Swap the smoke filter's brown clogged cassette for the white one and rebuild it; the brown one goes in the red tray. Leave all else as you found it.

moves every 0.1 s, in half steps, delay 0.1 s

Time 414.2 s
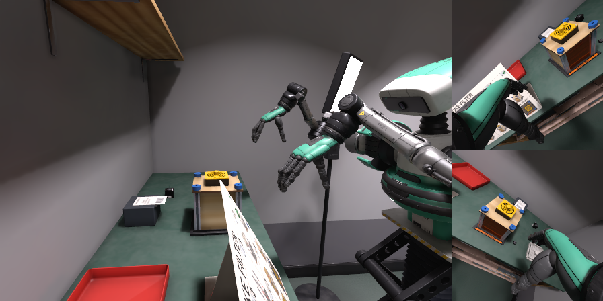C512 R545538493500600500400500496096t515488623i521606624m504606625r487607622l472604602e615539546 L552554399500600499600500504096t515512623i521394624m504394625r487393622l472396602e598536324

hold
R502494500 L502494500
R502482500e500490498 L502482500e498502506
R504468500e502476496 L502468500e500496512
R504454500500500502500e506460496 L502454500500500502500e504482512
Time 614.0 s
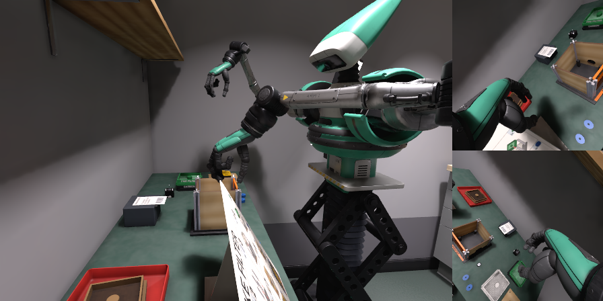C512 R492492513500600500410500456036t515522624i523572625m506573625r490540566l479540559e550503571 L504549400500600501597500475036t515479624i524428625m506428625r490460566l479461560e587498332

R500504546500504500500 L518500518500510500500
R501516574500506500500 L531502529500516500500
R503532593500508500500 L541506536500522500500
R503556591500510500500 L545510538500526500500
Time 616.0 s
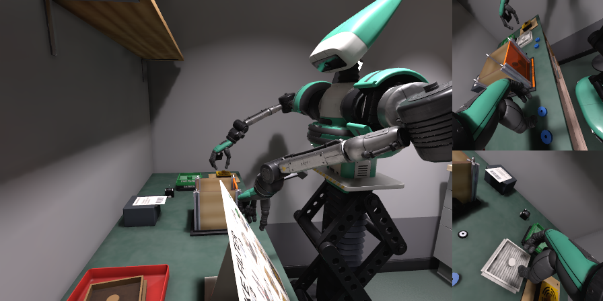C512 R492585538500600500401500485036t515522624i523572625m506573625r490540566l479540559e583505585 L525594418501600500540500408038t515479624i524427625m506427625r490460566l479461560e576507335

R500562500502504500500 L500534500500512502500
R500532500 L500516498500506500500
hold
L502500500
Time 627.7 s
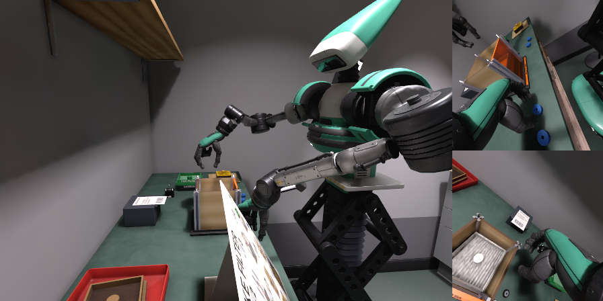C512 R480561483500600500401500490035t515522624i524572625m506572625r490540566l478539559e545526562 L525599418500600500535500406038t515479624i524427625m506427625r490460566l479461560e575510336

R454502606
R453500608
R453500608500498500500
R453500608
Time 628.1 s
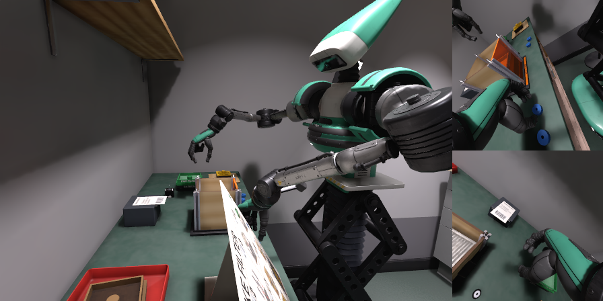C512 R470561506500600500401500490035t515522624i524572625m506572625r490540566l478539559e554522571 L525599418500600500535500406038t515479624i524427625m506427625r490460566l479461560e575510336

R454500606
R454500606
R454506606
R454512604500500500500
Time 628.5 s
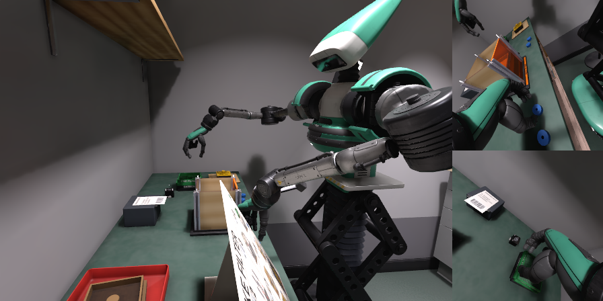C512 R460561528500600500401500489035t515522624i524572625m506572625r490540566l478539559e557520574 L525599418500600500535500406038t515479624i524427625m506427625r490460566l479461560e575510336

R458532598e498500500
R463556589e494508495
R471580568500500500500e493518491
R482594544
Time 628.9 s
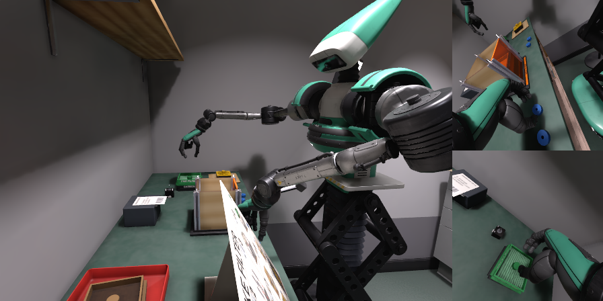C512 R451572550501600500401501489035t515522624i524572625m506572625r490540566l478539559e556522573 L525599418500600500535500406038t515479624i524427625m506427625r490460566l479461560e575510336

R492588523
R497566508
R500536500
hold
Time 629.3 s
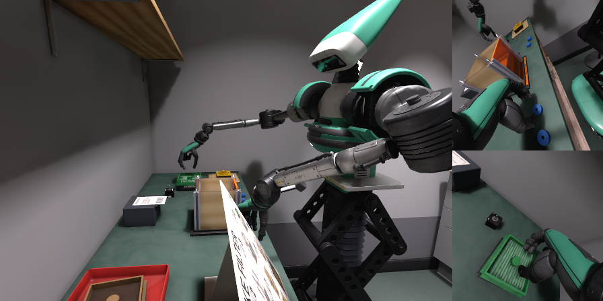C512 R449586553501600500401501489035t515522624i524572625m506572625r490540566l478539559e555526571 L525599418500600500535500406038t515479624i524427625m506427625r490460566l479461560e575510336

hold
hold
hold
R498524500500502502500
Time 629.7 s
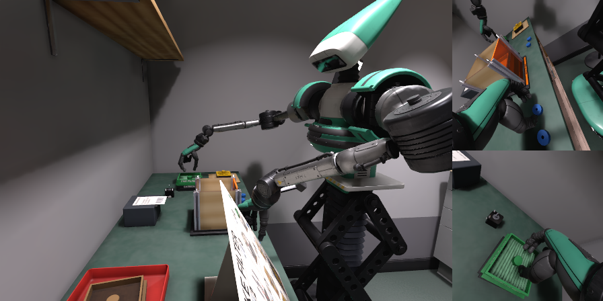C512 R449586553500600500401500489035t515522624i524572625m506572625r490540566l478539559e555526571 L525599418500600500535500406038t515479624i524427625m506427625r490460566l479461560e575510336

R496546502500504502500
R498550500
R498538500
R500522500
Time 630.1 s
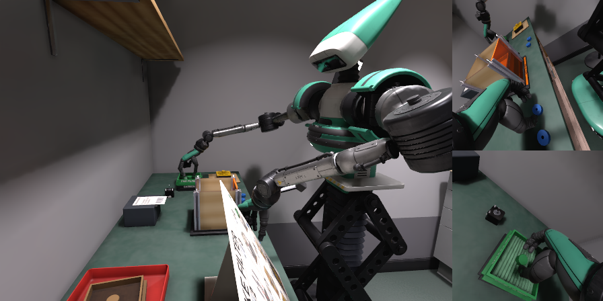C512 R448595553500600500400500491035t515522624i524572625m506572625r490540566l478539559e554530569 L525599418500600500535500406038t515479624i524427625m506427625r490460566l479461560e575510336

hold
hold
hold
Rt500505500i500495500m500494500
Rt500510500i500490500m500489500
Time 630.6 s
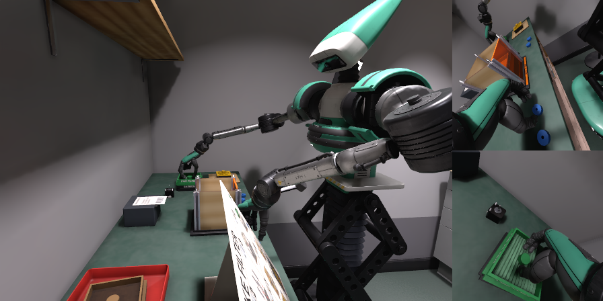C512 R448596553500600500400500491033t515523624i524571625m506571625r490540566l478539559e554530569 L525599418500600500535500406038t515479624i524427625m506427625r490460566l479461560e575510336

Rt500505501i500494501m500495500
Rt501505499i499499500m500498499r500500499
Rt501509498i499498499m500496498r500500497l501500498
Rt501515496i499495498m500493497
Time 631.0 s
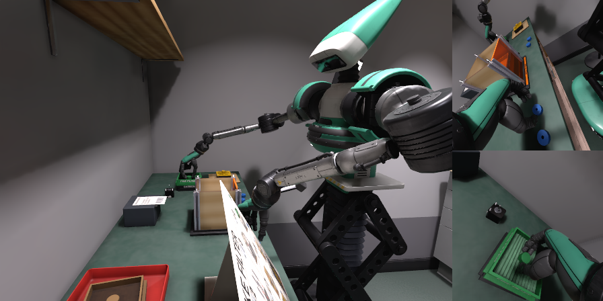C512 R449596553500600500400500491021t515529624i523566625m506566625r490540565l478539559e554530569 L525599418500600500535500406038t515479624i524427625m506427625r490460566l479461560e575510336

R500490500t501512496i499494498r500500497l501500497
R500474500t501513496i499493498m499491497r500500497
R500448498l501500498
R500420496t500508498i500495499m500494498r500500497l500500498
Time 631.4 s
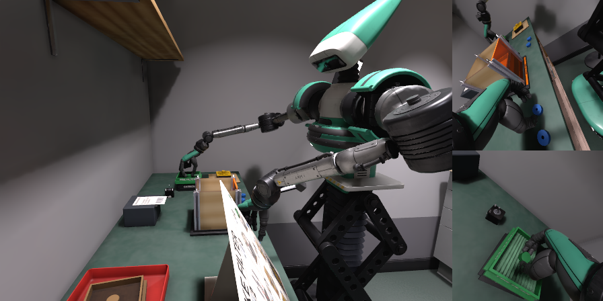C512 R449591553500600500400500491019t516531624i523564625m506565625r490540561l479539556e555528570 L525599418500600500535500406038t515479624i524427625m506427625r490460566l479461560e575510336

R503400486t500510498m500493498l500500498
R508392477t500512497i499495499r500501497l500500498
R516396461t500514496i499494499m500492497l500501498e507464515
R523406448r500501498l500501498
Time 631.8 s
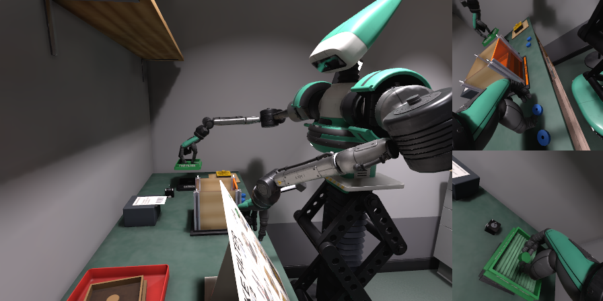C512 R450570548499600500400499491019t515530624i524564625m506565625r490541558l479540553e557522573 L525599418500600500535500406038t515479624i524427625m506427625r490460566l479461560e575510336

R531420433t500514496i499493498m500491497r500501498
R536436417l500501499
R539454407
R542468400i499494498r499501499l500501499
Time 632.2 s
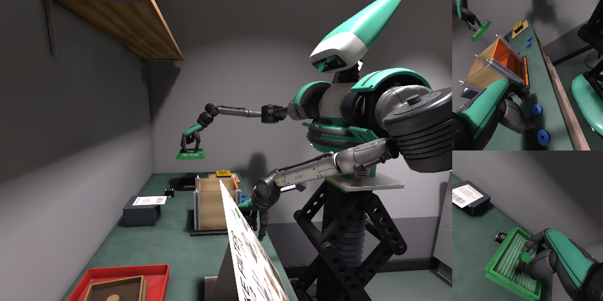C512 R458556532499600500400499491018t515530624i524563625m507564626r490541557l478541552e557518574 L525599418500600500535500406038t515479624i524427625m506427625r490460566l479461560e575510336

R544482398
R544492396
R544498396e472506479
R544498396e468510475
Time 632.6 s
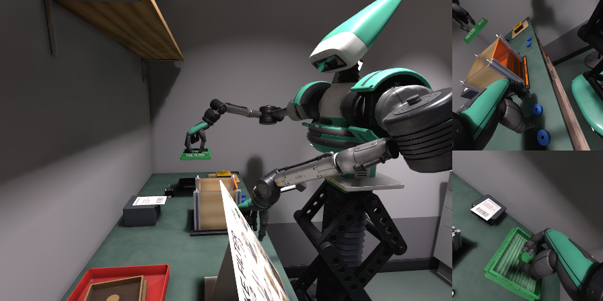C512 R467554510500600500400500490018t515530624i524563625m507564626r490542556l478542551e553520571 L525599418500600500535500406038t515479624i524427625m506427625r490460566l479461560e575510336

R546498398500500500500e465516469
R546498396e461520462
R544498396e456518454
R544498396
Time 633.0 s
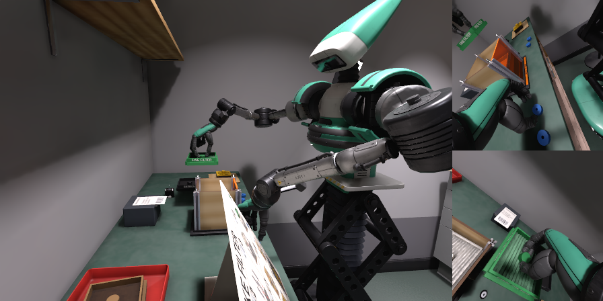C512 R477554489500600500400500490018t515530624i524563625m507564626r490542556l478542551e545524563 L525599418500600500535500406038t515479624i524427625m506427625r490460566l479461560e575510336

R546498396
R546498398
R544502400
R544510402e461514428
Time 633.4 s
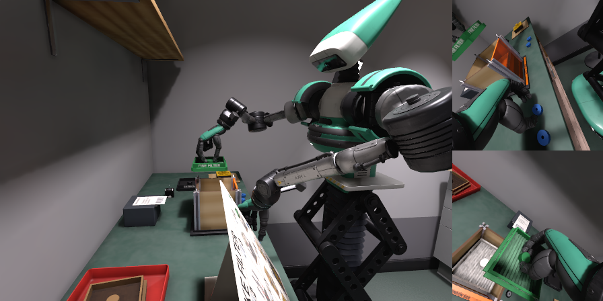C512 R486555467500600500400500490018t515530624i524563625m507564626r490542556l478542551e535528549 L525599418500600500535500406038t515479624i524427625m506427625r490460566l479461560e575510336

R533514425
R518514462
R505520490
R500530502
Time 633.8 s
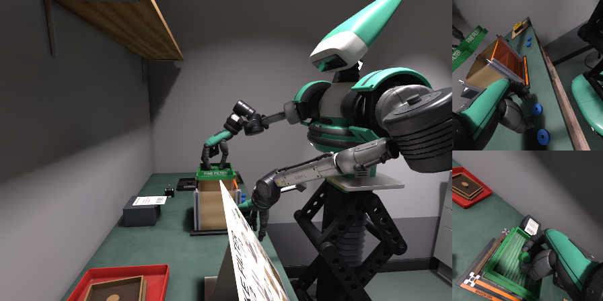C512 R490558457501600500400501490018t515530624i524563625m507564626r490542556l478542551e532530541 L525599417500600500535500406038t515479624i524427625m506427625r490460566l479461560e575510336

R500528504
hold
R500502500500500502500
hold
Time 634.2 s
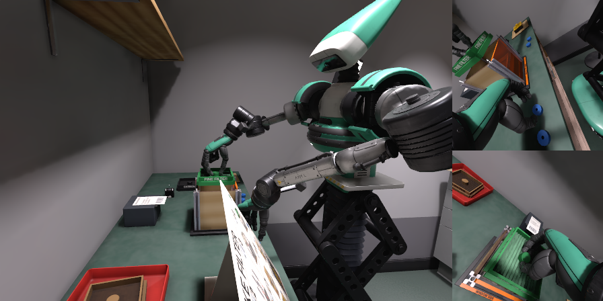C512 R490562457500600500400500490018t515530624i524563625m507564626r490542556l478542551e533531542 L525599418500600500535500406038t515479624i524427625m506427625r490460566l479461560e575510336

hold
hold
R502504498500498500500
R504508496500496500500
R504510496
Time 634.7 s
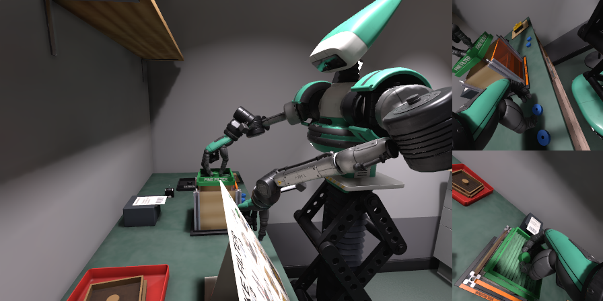C512 R491563457500600500401500489018t515530624i524563625m507564626r490542556l478542551e533532542 L525599418500600500535500406038t515479624i524427625m506427625r490460566l479461560e575510336

R502510500500498500500i499495499m499490496r500501500
R502510500
R502510500
R500508500
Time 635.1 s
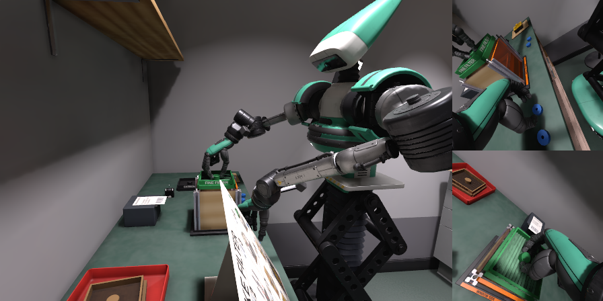C512 R491565457500600500401500488018t515530624i524563625m506564625r490543556l478542551e533533543 L525599418500600500535500406038t515479624i524427625m506427625r490460566l479461560e575510336

R500508500
R500508500
R500510500
hold
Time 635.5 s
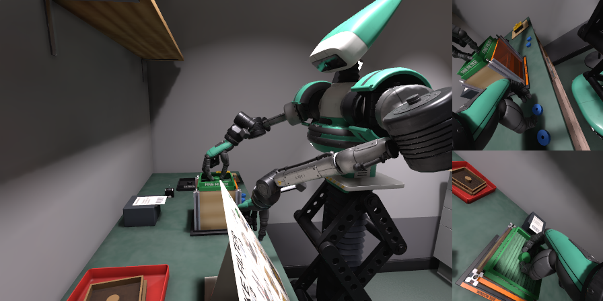C512 R491567457500600500401500488018t515530624i524563625m506564626r490543556l478542551e534534543 L525599418500600500535500406038t515479624i524427625m506427625r490460566l479461560e575510336

hold
hold
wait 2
R500494500
R502490500
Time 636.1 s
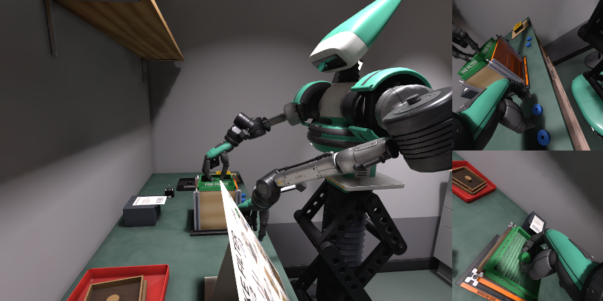C512 R491567457500600500401500488018t515530624i524563625m506564626r490543556l478542551e534534543 L525599418500600500535500406038t515479624i524427625m506427625r490460566l479461560e575510336

R502490502500498500500
R502496504500496500500
R502500504500496500500
R502504502
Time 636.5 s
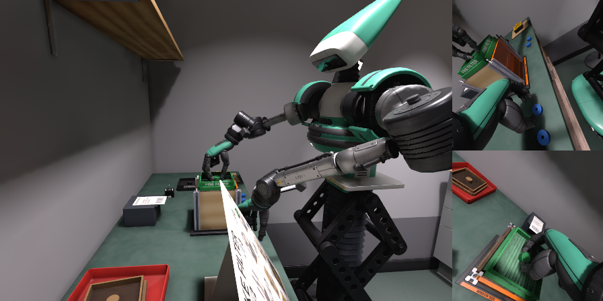C512 R491566457500600500401500486018t515530624i524563625m506564625r490543556l478542551e534533544 L525599418500600500535500406038t515479624i524427625m506427625r490460566l479461560e575510336

R502506500
R500506500
R500504500
hold
